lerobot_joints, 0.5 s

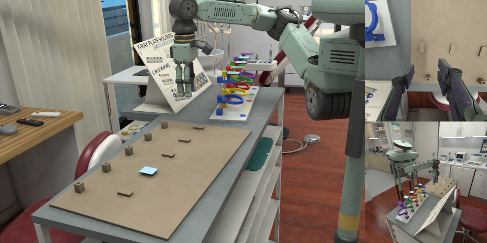R joints 43 114 -70 106 119 -100 48, 635 123 151, 1 0 -100, -37 93 0, 46. Torso joints 617. Base. Camera -137 894 468, 67 -64 -37, -71 -70 -7
{"j1.pos": 43.1, "j2.pos": 114.5, "j3.pos": -70.2, "j4.pos": 106.3, "j5.pos": 118.9, "j6.pos": -100.2, "j7.pos": 48.5, "grip.pos": 38, "t1.pos": 617.0, "forward.pos": 0.0, "left.pos": 0.0, "turn_left.pos": 0.0}

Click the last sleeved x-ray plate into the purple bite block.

{"j1.pos": 25.7, "j2.pos": 112.6, "j3.pos": -72.9, "j4.pos": 107.1, "j5.pos": 116.5, "j6.pos": -98.2, "j7.pos": 67.3, "grip.pos": 38, "t1.pos": 616.3, "forward.pos": 0.1, "left.pos": 0.0, "turn_left.pos": 0.0}
